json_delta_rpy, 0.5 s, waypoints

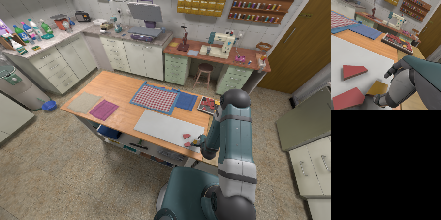R 424 83 41, 10 29 -95, 97 -23 3, 32, tips 15 15 124, 15 79 126, 6 43 74. Base. Head 19 53. Camera 10 198 914, 57 20 -80, 33 -94 0

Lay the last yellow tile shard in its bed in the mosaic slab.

{"arm": {"position": {"x": 0.6, "y": 1.1, "z": -0.9}, "rotation": {"roll": -11.7, "pitch": 3.0, "yaw": 14.5}, "thumb": {"thumb_x": 0.0, "thumb_y": -0.3, "thumb_z": 0.1}, "index": {"index_x": 0.0, "index_y": 0.2, "index_z": 0.0}, "middle": {"middle_x": 0.5, "middle_y": 0.0, "middle_z": -0.3}}, "base": {"forward": -0.1, "left": 0.0, "turn_left": 0.0}}
